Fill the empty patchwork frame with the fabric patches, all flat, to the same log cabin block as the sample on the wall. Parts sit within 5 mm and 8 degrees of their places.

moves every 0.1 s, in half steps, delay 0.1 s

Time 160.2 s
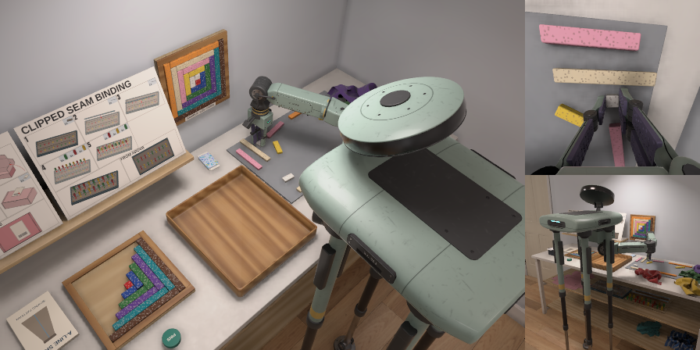C548 R504795560500600500427500568020e585740520

R499458496
R491446482
R483442466
R472438447500502498500
R465436432
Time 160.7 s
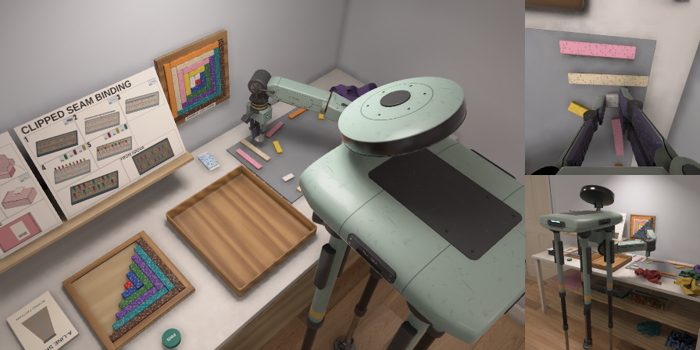C548 R502785556500600500427499568020e585735520

R458450416498502500500
R453472409
R448488404
R446498403
R446500405500502500500
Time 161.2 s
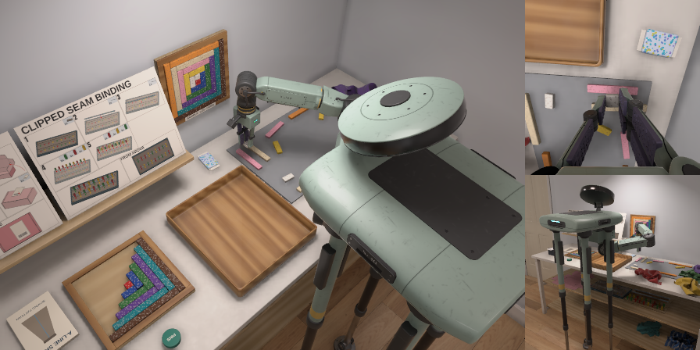C548 R491774534500600500428500569020e579727521

R446500405
R444500405498502502500
R444500407
R443500409e430494504
R442500406500502500500e422496502
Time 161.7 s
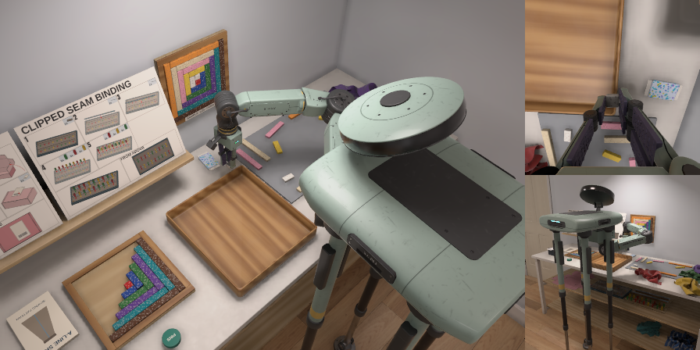C548 R476774508500600500429500570020e564724522

R440500406e417490497
R440500406
R441500410
R439500412498502502500
R437500411
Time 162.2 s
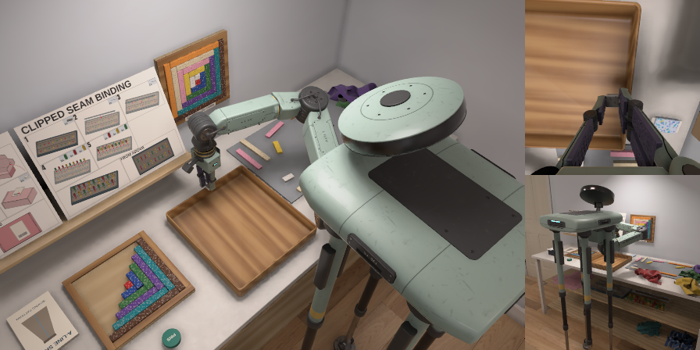C548 R460774482501600501429500571020e541720521

R435500409
R434500413
R435500411500502502500
R433500411
R432500413
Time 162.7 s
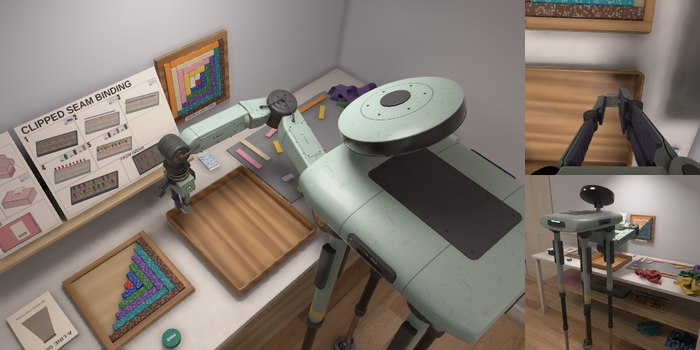C548 R443774458501600500430501572020e516718511

R430500414
R429500416500502502500
R429500416
R431500418
R429506420500502502500
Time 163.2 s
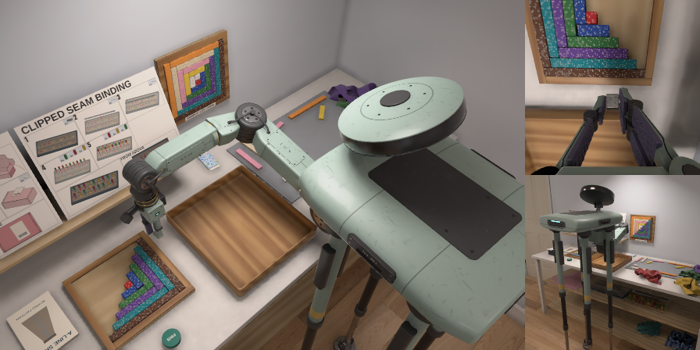C548 R424774435501600500431501573020e493718493

R427516420
R430538424
R440554436
R452556453502502502500
R468548469
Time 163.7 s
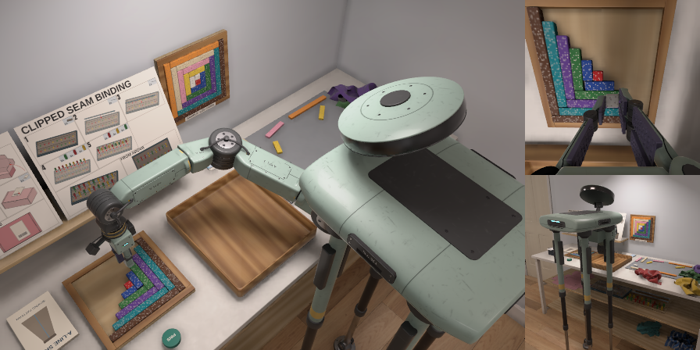C548 R406781414501600500432501573020e476723470

R481532482
R489518492
hold
hold
hold
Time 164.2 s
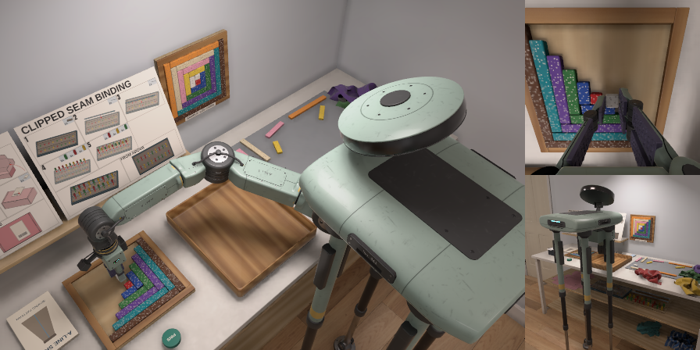C548 R401789409500600500433500574020e473728463

hold
R502504498
R507506495498498500500
R505510497
R500510500500500500500
